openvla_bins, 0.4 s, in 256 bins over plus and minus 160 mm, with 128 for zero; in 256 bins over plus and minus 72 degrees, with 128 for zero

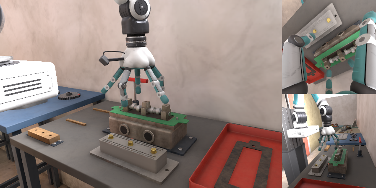R -7 6 654, 4 96 27, 56 -25 79, 124, tips 0 -70 147, 111 -36 131, 41 56 147, -41 57 147, -111 -36 131. Camera 350, -4 -96 -27

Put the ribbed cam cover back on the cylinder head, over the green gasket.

111 156 83 128 128 128 199 128 128 128 128 128 128 128 128 128 128 128 128 128 128 128
